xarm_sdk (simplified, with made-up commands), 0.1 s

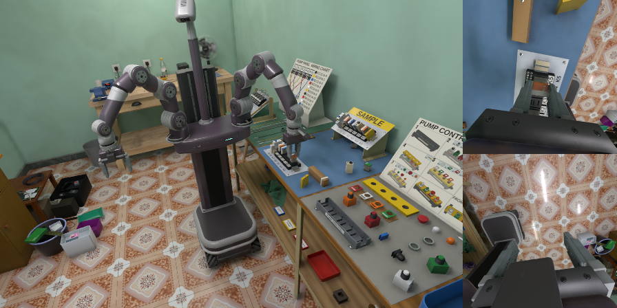R 241 -497 139, 0 0 -100, 0 -100 0, 94. L 392 327 79, 0 -1 -100, -1 -100 1, 32. Base. Camera 1386 -256 776, -83 22 -51, 31 94 -10
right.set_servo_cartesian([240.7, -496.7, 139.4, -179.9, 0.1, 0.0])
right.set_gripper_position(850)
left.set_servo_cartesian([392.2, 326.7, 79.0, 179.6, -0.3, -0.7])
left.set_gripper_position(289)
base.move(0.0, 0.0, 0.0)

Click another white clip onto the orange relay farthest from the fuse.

right.set_servo_cartesian([240.7, -496.6, 139.5, -180.0, 0.1, 0.0])
left.set_servo_cartesian([392.8, 327.3, 68.4, 179.6, -0.4, -0.7])
left.set_gripper_position(13)
base.move(-0.1, 0.0, 0.0)
